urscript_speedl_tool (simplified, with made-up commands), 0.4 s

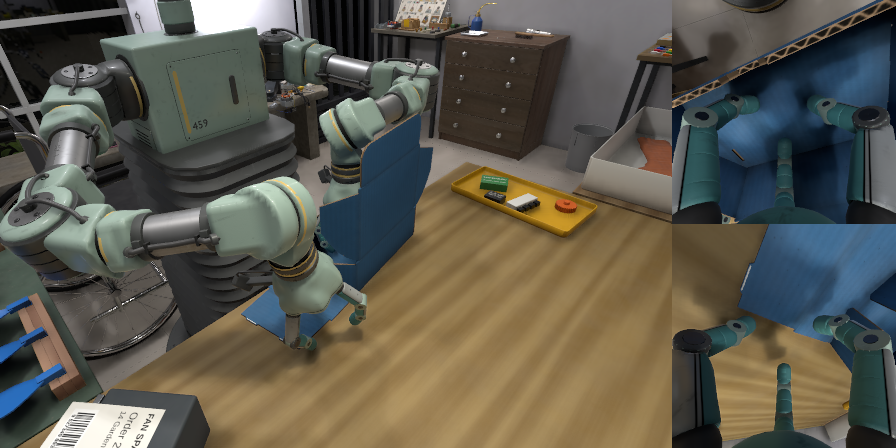R -37 458 425, 18 95 25, 56 -31 77, 69, tips 0 -42 146, 37 21 146, -37 21 147. L 7 468 624, 0 100 0, 49 0 87, 58, tips 0 36 146, 31 -19 145, -34 -19 146. Base. Camera 485, -3 56 83, 100 5 0

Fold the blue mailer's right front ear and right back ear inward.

right: speedl(in_tool([0.071, -0.020, -0.006, 0.00, -0.12, 0.35]), a=5)
right: rq_move(129)
right: set_thumb([0.000, -0.003, 0.000])
right: set_index([0.000, 0.000, 0.000])
right: set_middle([0.000, 0.000, 0.000])
left: speedl(in_tool([0.000, 0.000, 0.000, 0.00, 0.00, 0.00]), a=5)
left: rq_move(144)
left: set_thumb([0.000, 0.000, 0.000])
left: set_index([0.000, 0.000, 0.000])
left: set_middle([0.000, 0.000, 0.000])
set_base([0.000, 0.000, 0.000])
